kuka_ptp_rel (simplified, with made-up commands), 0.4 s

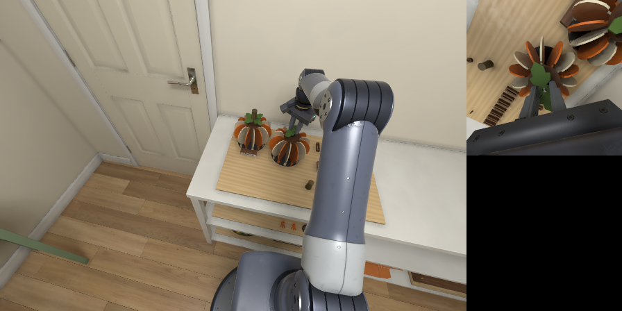R joints -5 55 53 0 71 41, 651 54 1005, 1 1 -100, 59 81 1, 21. Torso joints 570. Base. Camera 15 170 1588, 60 14 -79, 22 -97 0

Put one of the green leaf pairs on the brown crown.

PTP_REL {A1 -0.04, A2 0.55, A3 0.50, A4 0.00, A5 -1.04, A6 0.04}
GRIP(17.9)
